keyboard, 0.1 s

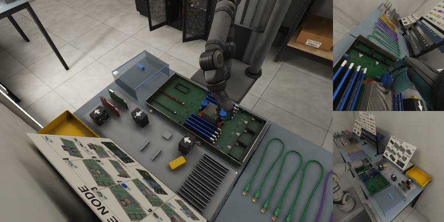R 184 612 410, 0 100 0, 43 0 -90, 11, tips 2 29 102, 18 53 105, 4 52 104. Base. Camera 684, -4 81 58, 100 5 0

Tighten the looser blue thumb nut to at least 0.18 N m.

> x11 thumb 1 0 1 index 0 -1 0 middle 0 3 2
